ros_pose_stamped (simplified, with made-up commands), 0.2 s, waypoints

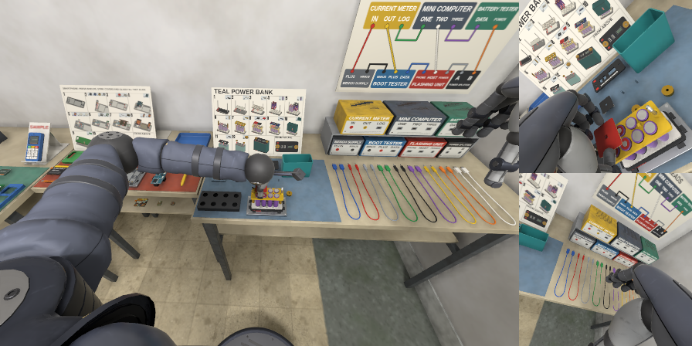R 445 -193 440, 0 0 -100, 100 0 0, 96, tips 15 -12 123, 21 106 124, 4 106 125, -13 107 122, -28 104 102. L 534 173 105, -2 7 -100, -95 -31 0, 22, tips 17 -21 107, 17 -71 108, 6 -45 63, -10 -43 56, -22 -42 51. Base. Camera 126 28 620, 66 24 -71, 34 -94 0
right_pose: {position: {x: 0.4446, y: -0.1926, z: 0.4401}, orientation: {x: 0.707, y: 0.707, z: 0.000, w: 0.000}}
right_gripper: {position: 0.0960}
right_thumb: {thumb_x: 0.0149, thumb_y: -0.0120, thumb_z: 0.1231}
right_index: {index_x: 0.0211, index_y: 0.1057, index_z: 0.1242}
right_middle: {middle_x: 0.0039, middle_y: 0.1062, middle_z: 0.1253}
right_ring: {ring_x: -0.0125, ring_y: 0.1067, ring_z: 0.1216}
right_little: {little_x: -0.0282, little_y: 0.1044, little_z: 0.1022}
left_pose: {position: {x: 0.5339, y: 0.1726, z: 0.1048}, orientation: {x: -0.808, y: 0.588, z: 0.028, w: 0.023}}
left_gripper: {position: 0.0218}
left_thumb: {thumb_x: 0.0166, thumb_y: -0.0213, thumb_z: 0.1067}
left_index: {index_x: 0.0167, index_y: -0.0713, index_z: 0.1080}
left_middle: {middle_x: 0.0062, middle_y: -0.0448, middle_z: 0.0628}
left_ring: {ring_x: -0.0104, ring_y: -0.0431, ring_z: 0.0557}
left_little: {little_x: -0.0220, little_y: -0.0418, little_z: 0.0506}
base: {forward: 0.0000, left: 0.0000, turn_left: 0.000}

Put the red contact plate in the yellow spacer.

right_pose: {position: {x: 0.4445, y: -0.1926, z: 0.4398}, orientation: {x: 0.707, y: 0.707, z: 0.000, w: 0.000}}
left_pose: {position: {x: 0.5332, y: 0.1722, z: 0.0913}, orientation: {x: -0.808, y: 0.588, z: 0.028, w: 0.023}}
left_gripper: {position: 0.0064}
left_thumb: {thumb_x: 0.0165, thumb_y: -0.0275, thumb_z: 0.1046}
left_index: {index_x: 0.0177, index_y: -0.0640, index_z: 0.1056}
left_middle: {middle_x: 0.0062, middle_y: -0.0448, middle_z: 0.0627}
left_ring: {ring_x: -0.0102, ring_y: -0.0426, ring_z: 0.0559}
left_little: {little_x: -0.0214, little_y: -0.0413, little_z: 0.0514}
base: {forward: 0.0001, left: 0.0000, turn_left: 0.000}
